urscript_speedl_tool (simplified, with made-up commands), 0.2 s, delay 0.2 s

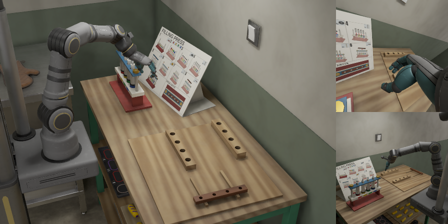R -88 848 1636, 13 95 28, 87 3 -50, 40, tips 12 13 104, 18 66 105, 4 65 105. Base. Camera 1085, 0 54 84, 100 0 0

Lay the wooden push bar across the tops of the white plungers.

speedl(in_tool([-0.120, 0.203, 0.024, -0.05, -0.11, 0.26]), a=5)
rq_move(128)
set_thumb([0.000, 0.000, 0.000])
set_index([0.000, 0.000, 0.000])
set_middle([0.000, 0.000, 0.000])
set_base([0.000, 0.000, 0.00])
